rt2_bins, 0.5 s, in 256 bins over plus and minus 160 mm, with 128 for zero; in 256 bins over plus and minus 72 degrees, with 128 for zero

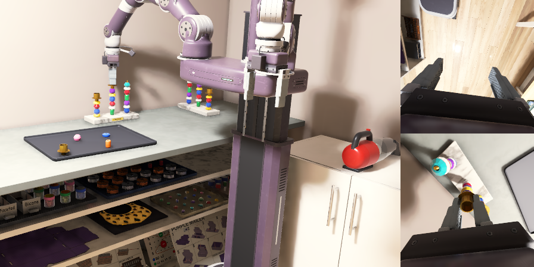R 103 -679 180, 0 0 -100, 46 89 0, 26. L 324 364 309, 0 0 -100, 0 100 0, 94. Base. Camera 1281 1111 534, -67 -69 -26, -72 69 5

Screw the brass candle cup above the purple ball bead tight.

0 128 128 128 128 128 69 255 128 128 128 128 128 128 0 128 128 128
